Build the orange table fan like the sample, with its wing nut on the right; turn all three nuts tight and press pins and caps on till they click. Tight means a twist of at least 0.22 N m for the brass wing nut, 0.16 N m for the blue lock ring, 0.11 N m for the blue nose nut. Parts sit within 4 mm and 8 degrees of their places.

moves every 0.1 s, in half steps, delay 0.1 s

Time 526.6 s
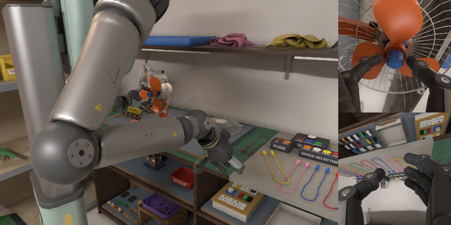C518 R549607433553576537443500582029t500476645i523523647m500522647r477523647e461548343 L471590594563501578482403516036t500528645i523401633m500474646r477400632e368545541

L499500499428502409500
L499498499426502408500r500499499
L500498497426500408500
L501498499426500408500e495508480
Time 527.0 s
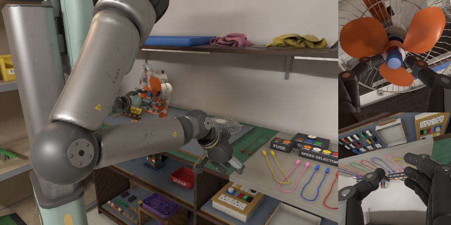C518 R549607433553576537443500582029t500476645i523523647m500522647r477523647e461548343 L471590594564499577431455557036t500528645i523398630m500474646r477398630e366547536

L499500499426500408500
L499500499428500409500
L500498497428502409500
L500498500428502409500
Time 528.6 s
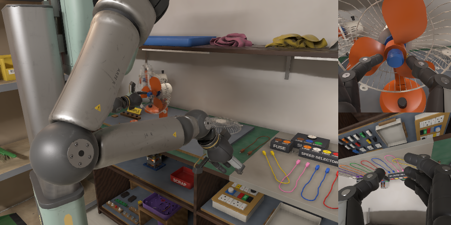C518 R549607433553576537443500582029t500476645i523523647m500522647r477523647e461548343 L471590594563500577577501437036t500528645i523398630m500474646r477398629e365557505

L499500499485500481500t500491500m500508500
Lt500489500m500511500
L500500500500500500500t500497499m500503499
Lt500491496i500502501m500513494r500503503
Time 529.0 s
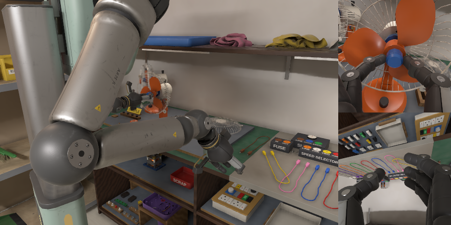C518 R549607433553576537443500582029t500476645i523523647m500522647r477523647e461548343 L470590594563499577577490437023t500521645i523398630m500480647r477398629e366557504

Lt500483492i500505504m500527487r500506505
Lt500477489i500507505m500534482
L499498499505500506500i500506505r500506505
L499498499529500538500t500477490i500506505m500534483r500506505
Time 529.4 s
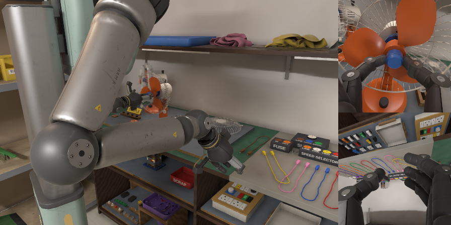C518 R549607433553576537443500582029t500476645i523523647m500522647r477523647e461548343 L471590594563499577577492437020t500519644i523404634m500482645r477403634e366558505

L499498499558500572500i500507505r500507505
L500496497572500588500i500507504r500507505e489484545
L499498499574500592500i500507504r500506504
L499498499572500591500i500507504r500506504
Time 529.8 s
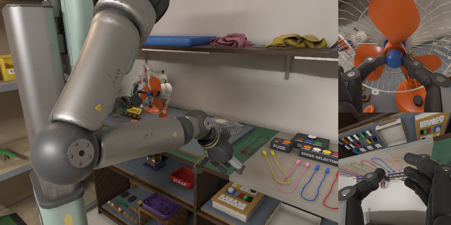C518 R549607433553576537443500582029t500476645i523523647m500522647r477523647e461548343 L471590594563499577560563451019t500519644i523412640m500482645r477411639e364555513

L500498497574500592500i500507504
L500498497574500592500i500507504
L500498497574500592500i500506503e497486541
L499498499574500592500
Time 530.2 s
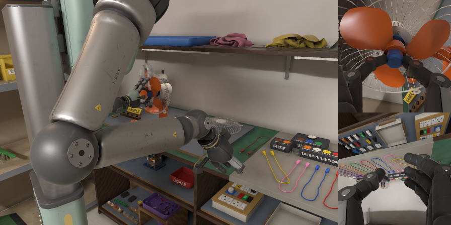C518 R549607433553576537443500582029t500476645i523523647m500522647r477523647e461548343 L471590594563499577501600500019t500519644i523419644m500482645r477415642e364552521

L499498499574500592500
L499500499572500591500
L500500497574500592500
L500498497574498592500e507488534
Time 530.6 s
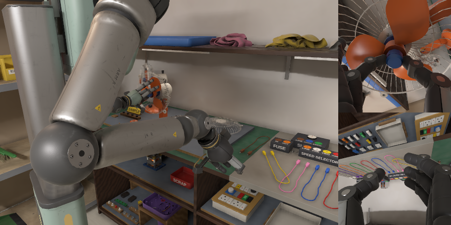C518 R549607433553576537443500582029t500476645i523523647m500522647r477523647e461548343 L471590594564499577442565549019t500519644i523421645m500482645r477415642e364550528

L500498500574498592500
L500498500574500592500
L499500499572500591500
L499498499572500591500
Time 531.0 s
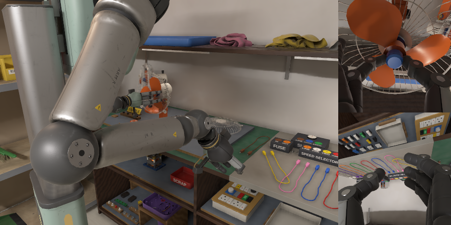C518 R549607433553576537443500582029t500476645i523523647m500522647r477523647e461548343 L471590594564500577423494564019t500519644i523421645m500482645r477415643e365548533

L500498500575498591500
L501498499575498591500
L500500497574500592500
L500498500574500592500
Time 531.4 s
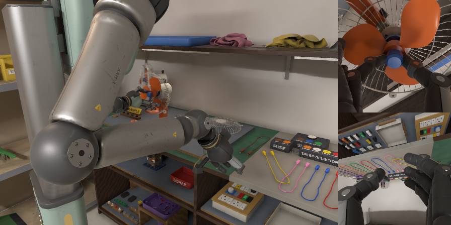C518 R549607433553576537443500582029t500476645i523523647m500522647r477523647e461548343 L471590594563500577454419537019t500519644i523421645m500482646r477415643e367547538

L500498500570500585500
L499498499543500553500
L500500497515500519500
hold
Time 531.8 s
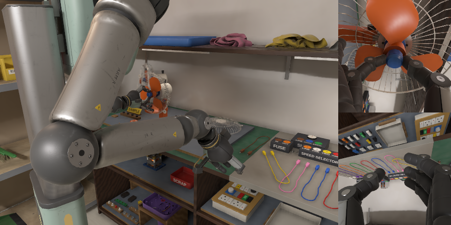C518 R549607433553576537443500582029t500476645i523523647m500522647r477523647e461548343 L471590594564500577500400500019t500519644i523421645m500482646r477415643e368545541

hold
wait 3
L500496497
hold
hold
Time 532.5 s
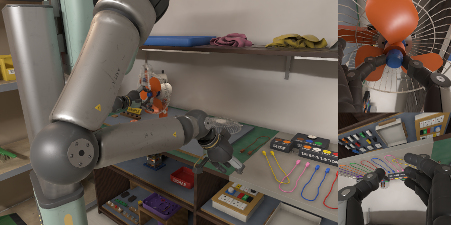C518 R549607433553576537443500582029t500476645i523523647m500522647r477523647e461548343 L471590594564500577500400500019t500519644i523421645m500482646r477415643e368545541

hold
Lt500483493i500501500m500527488
Lt500494498m500510497
Lt500501500i500499500m500500501
Li500499500m500499500
Lt500501500
Lm500500499
Lt500503499m500498499
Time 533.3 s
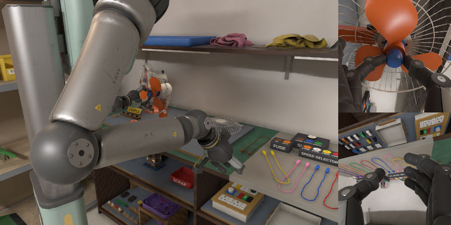C518 R549607433553576537443500582029t500476645i523523647m500522647r477523647e461548343 L471590594564500577500400500025t500521645i523421645m500479646r477415643e368545541

Lt500506500i500492496m500495500r500494496
Lt500506500i500486492m500494500r500491494
Li500482489m500496501r500490493
L499500499497500494500i500485489r500491493
L499500499472500461500i500490492r500491493e502506496
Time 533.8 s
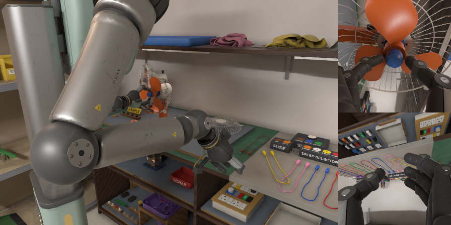C518 R549607433553576537443500582029t500476645i523523647m500522647r477523647e461548343 L471590594564500577500400500034t500526644i523409638m500474646r477408638e368545541

L500502497444500427500r500492493
L500500497430500412500
L499500499428502409500
L499498499426502408500
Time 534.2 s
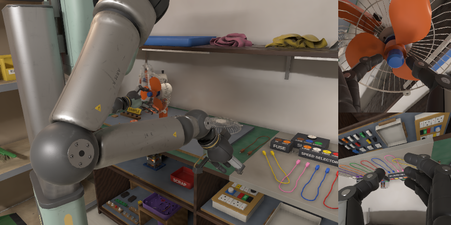C518 R549607433553576537443500582029t500476645i523523647m500522647r477523647e461548343 L471590594563498577458415532036t500527644i523403634m500474647r477400632e368547539

L499498499428502409500r500498498
L500498497426502408500
L500498500426502408500r500495496e494506478
L500500500428502409500
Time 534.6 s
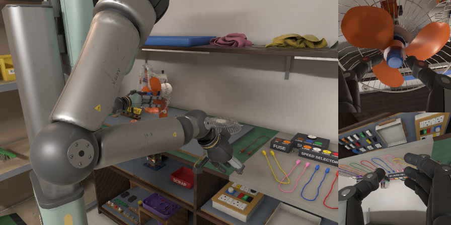C518 R549607433553576537443500582029t500476645i523523647m500522647r477523647e461548343 L471590594563498577423498563036t500527644i523403634m500474647r477403634e366549532

L500500500428502409500
L500500497425502409500
L500498497426502408500e493506474
L499498499426502408500
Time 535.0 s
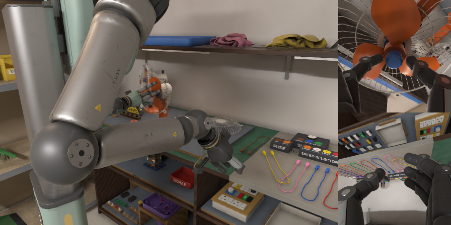C518 R549607433553576537443500582029t500476645i523523647m500522647r477523647e461548343 L471590594563498577450575543036t500527644i523403634m500474647r477399630e365551526

L499500499428502409500
L500498500428502409500
L499498499426502408500
L499500499426502408500e500510467
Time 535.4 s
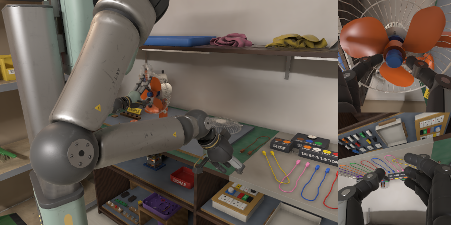C518 R549607433553576537443500582029t500476645i523523647m500522647r477523647e461548343 L471590594563498577505600498036t500527644i523403634m500474647r477398630e364553520

L501500499428502409500
L501500499428502409500
L499498499428502409500
L499498499428502409500e506510462
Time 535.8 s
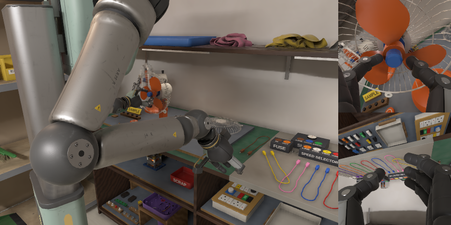C518 R549607433553576537443500582029t500476645i523523647m500522647r477523647e461548343 L471590594563498577567551446036t500527644i523403634m500474647r477398630e365556509

L500498500432502413500t500499501i500495495m500502500
L500500500457502447500t500496501m500506500
L500500500484500479500t500492501m500509500
L500500500497500497500t500489500m500511500
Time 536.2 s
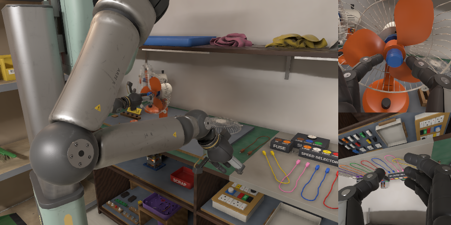C518 R549607433553576537443500582029t500476645i523523647m500522647r477523647e461548343 L471590594564498577577490437032t500526645i523402634m500477647r477398630e366558504

Lt500497499m500504499
Lt500490496i500497497m500515494r500501501
Lt500482491i500500499m500529485r500504503
Lt500476488i500503502m500536480r500507506
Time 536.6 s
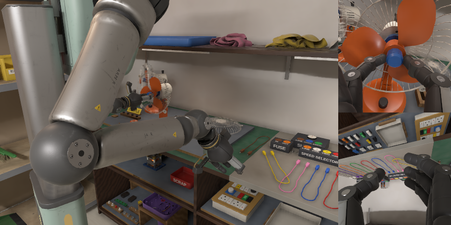C518 R549607433553576537443500582029t500476645i523523647m500522647r477523647e461548343 L471590594563499577577490437022t500521645i523403634m500482646r477399631e366558504

L499498499505500506500t500477489i500504503m500534481r500507506
L499498499531500537500t500476489i500503503m500535481r500506505
L500498497558498572500t500477490i500502501r500506505
L500498497571498590500e489486545
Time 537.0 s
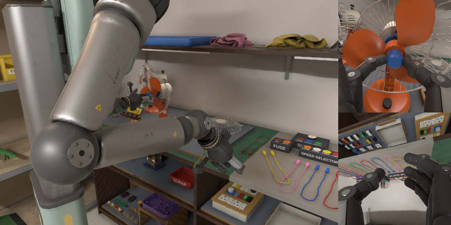C518 R549607433553576537443500582029t500476645i523523647m500522647r477523647e461548343 L471590594563498577577504437020t500520644i523410639m500482646r477406636e366558506

L499498499574500592500i500503502r500504503
L499498499572500591500i500505503r500503502
L500498497574498592500
L500498497574498592500
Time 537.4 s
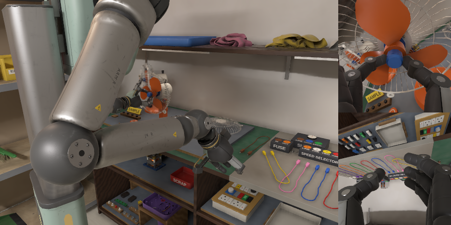C518 R549607433553576537443500582029t500476645i523523647m500522647r477523647e461548343 L471590594563498577542585467020t500520644i523413641m500482646r477411640e364554516

L500498497575498594500e498484542
L499498499574500592500i500502501r500501500
L499498499574500592500
L499500499572498591500i500502501r500502501
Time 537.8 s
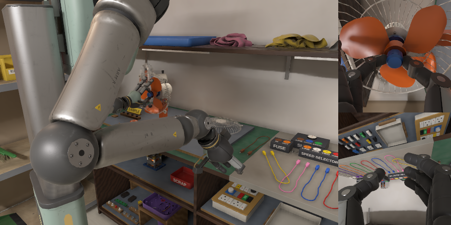C518 R549607433553576537443500582029t500476645i523523647m500522647r477523647e461548343 L471590594564498577477595521020t500520644i523416643m500483646r477413641e364551525

L500500497574498592500i500502501r500504502
L500500497574498592500i500502501r500505503
L499498499574498592500e506490533
L499498499574498592500
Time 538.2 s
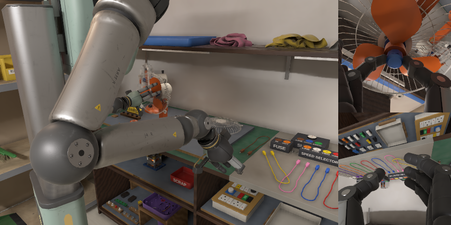C518 R549607433553576537443500582029t500476645i523523647m500522647r477523647e461548343 L471590594564498577429537560019t500520644i523418644m500483646r477417643e365549531

L499498499575498591500
L500498497575498591500
L500498497574498592500
L499498499574498592500
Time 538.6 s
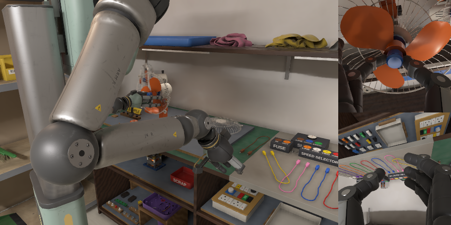C518 R549607433553576537443500582029t500476645i523523647m500522647r477523647e461548343 L471590594564498577428462558019t500520644i523418644m500483646r477418644e366548535

L500498497575498591500
L499498499575498591500
L499498499570498585500e510492523
L499498499543498553500
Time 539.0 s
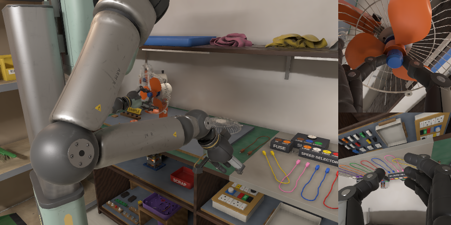C518 R549607433553576537443500582029t500476645i523523647m500522647r477523647e461548343 L471590594564498577476405518019t500520644i523418644m500482646r477418644e368546540

L500498497518498519500
L500498497
L500498497500500500500
hold
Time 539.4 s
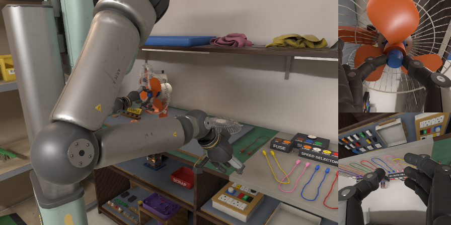C518 R549607433553576537443500582029t500476645i523523647m500522647r477523647e461548343 L471590594563498577499400498019t500520644i523418644m500483646r477418644e369546541

Lt500482493i500501500m500527487
L499498499t500494498m500510497
Lt500501500i500499500m500500501
Li500499500m500499500
Lt500501500
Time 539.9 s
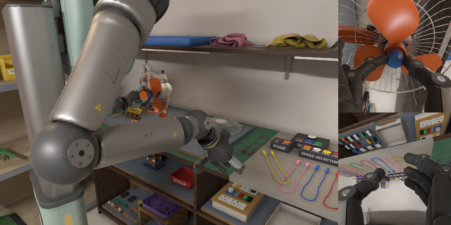C518 R549607433553576537443500582029t500476645i523523647m500522647r477523647e461548343 L471590594563499577499400499024t500522645i523418644m500480647r477418644e369546542

Lm500500499
Lt500502499m500498499
Lt500506500i500493496m500494500r500493496
Lt500507500i500489493m500493500r500488493
Lt500505501i500488493m500495501r500488492
L500498497495500494500t500502501i500489493m500498501r500490493
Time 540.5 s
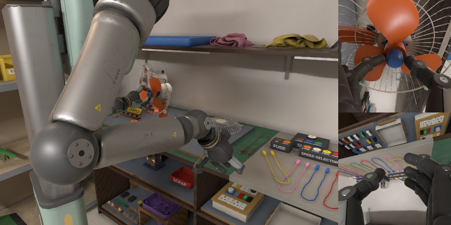C518 R549607433553576537443500582029t500476645i523523647m500522647r477523647e461548343 L471590594563498577499400498034t500527644i523411640m500475646r477411640e369546541

L500498497471500462500i500490492r500492494
L499500499445502428500i500493494r500491493
L499500499430502412500
L499498499428502409500i500494495
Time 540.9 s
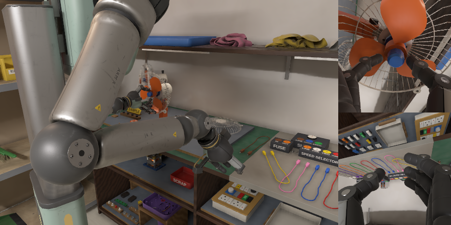C518 R549607433553576537443500582029t500476645i523523647m500522647r477523647e461548343 L471590594563498577473406520037t500528645i523403634m500474647r477401633e368547539

L500498497426502408500r500498498
L499498499426502408500i500494495e494506481
L499500499426502408500i500497497
L500498500426504408500i500499499r500498498
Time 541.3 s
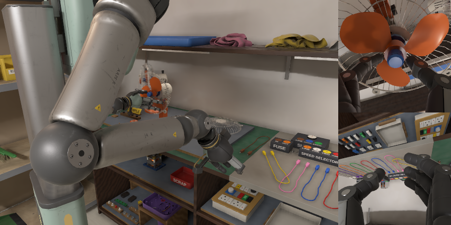C518 R549607433553576537443500582029t500476645i523523647m500522647r477523647e461548343 L471590594563498577424476561036t500528645i523398630m500474647r477399631e366549533

L500498500428504409500r500497497
L499498499428502409500i500498498
L500500497426502408500
L500498497428502409500e495508474
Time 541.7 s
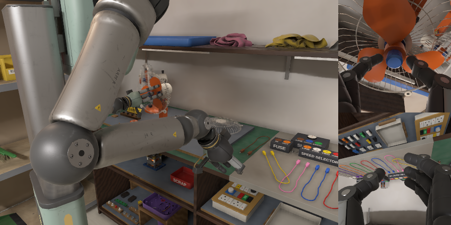C518 R549607433553576537443500582029t500476645i523523647m500522647r477523647e461548343 L471590594563498577439559552036t500528645i523399631m500474647r477400631e365551527

L500498500428502409500
L500500500426504408500
L499500499428504409500
L499498499428502409500
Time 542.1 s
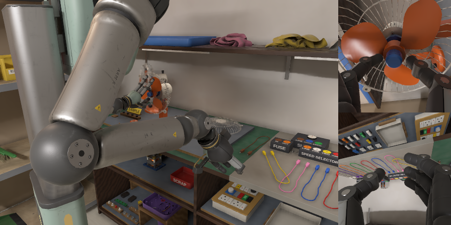C518 R549607433553576537443500582029t500476645i523523647m500522647r477523647e461548343 L471590594564498577496600506036t500528645i523399631m500474647r477400631e364553520

L499498499426502408500e502510466
L500500500428502409500
L500500500426504408500
L500500500426504408500
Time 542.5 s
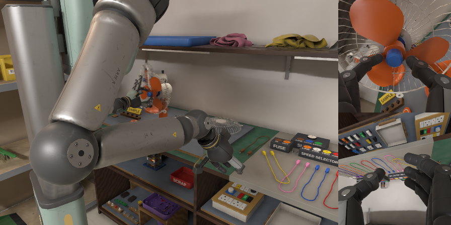C518 R549607433553576537443500582029t500476645i523523647m500522647r477523647e461548343 L471590594563498578551576461036t500528645i523399631m500474647r477400631e365555514

L499498499426502408500e506512462
L500498497430502415500t500498500i500498498m500503500r500498498
L501498499457502447500t500494500m500506500
L500500500485500481500t500491500m500509500
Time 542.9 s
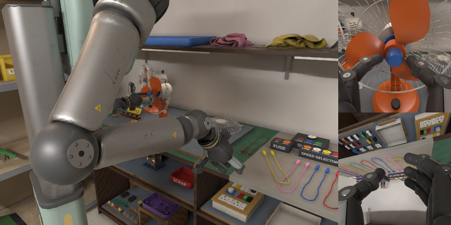C518 R549607433553576537443500582029t500476645i523523647m500522647r477523647e461548343 L471590594563498577577494437035t500527645i523399631m500475647r477400631e366558504

Lt500488500m500511500
Lt500496499i500498498m500506498
Lt500489496i500501500m500518493r500500499
Lt500481491i500503502m500531484r500502502
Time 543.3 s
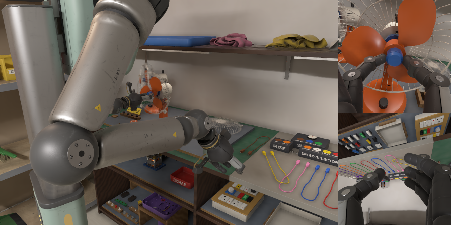C518 R549607433553576537443500582029t500476645i523523647m500522647r477523647e461548343 L471590594563498577577490437023t500521646i523400631m500480647r477400632e367558504

Lt500475488i500505504m500537480r500505504
L500498500505500506500i500505504m500536480r500505504
L500498500530500535500t500476489i500504503m500537480r500506504
L500498500555498569500i500503502r500505504
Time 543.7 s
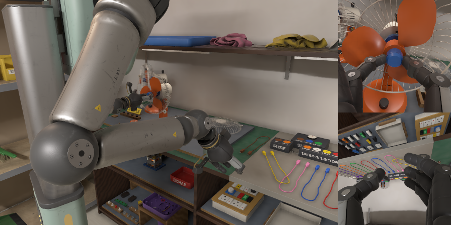C518 R549607433553576537443500582029t500476645i523523647m500522647r477523647e461548343 L471590594563498577577497437020t500519644i523408638m500482646r477406636e366558506

L499498499567498585500e490486542
L499498499570498588500t500478490i500502501m500534482r500505503
L499498499571498587500t500484494i500503502m500525489
L500498497572498588500t500489496i500504502m500518493
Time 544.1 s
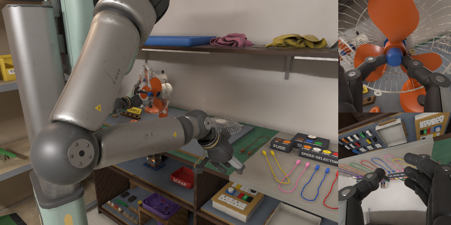C518 R549607433553576537443500582029t500476645i523523647m500522647r477523647e461548343 L471590594563498577562561451019t500519644i523411640m500482646r477410640e365556512

L500498497571498590500i500504502r500504502e498486542
L500498500571498590500t500487495i500502501m500522491
L500500500571498590500t500484494i500503501m500526489r500504502
L500500497571498590500t500482492i500503502m500529486
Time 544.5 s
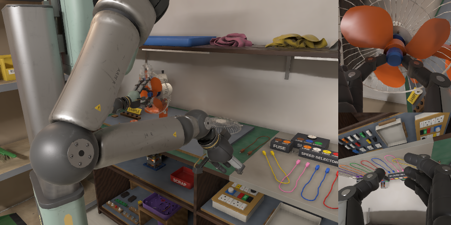C518 R549607433553576537443500582029t500476645i523523647m500522647r477523647e461548343 L471590594564498577499600504020t500519644i523415642m500482647r477416643e364552522

L501500499571498590500t500479491m500532483r500503501
L503500500571498587500t500477490i500503502m500535481r500503501
L500500500572498588500t500476489i500501500m500537479e507492534
L500500500570496588500i500499499r500503501
